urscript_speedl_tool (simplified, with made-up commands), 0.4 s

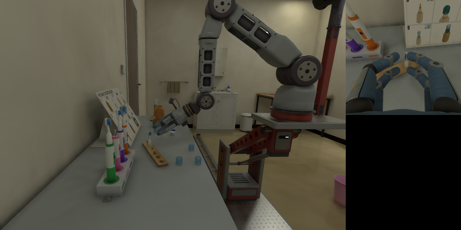R -65 242 823, -84 55 3, 3 0 100, 14, tips 19 -15 146, 18 15 146, -18 15 147, -18 -15 147. Camera 347, 0 21 98, 100 -2 0

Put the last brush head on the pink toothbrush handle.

speedl(in_tool([-0.007, 0.024, 0.031, -0.01, 0.00, 0.00]), a=5)
rq_move(227)
set_thumb([0.000, 0.000, 0.000])
set_index([0.000, 0.000, 0.000])
set_middle([0.000, 0.000, 0.000])
set_ring([0.000, 0.000, 0.000])
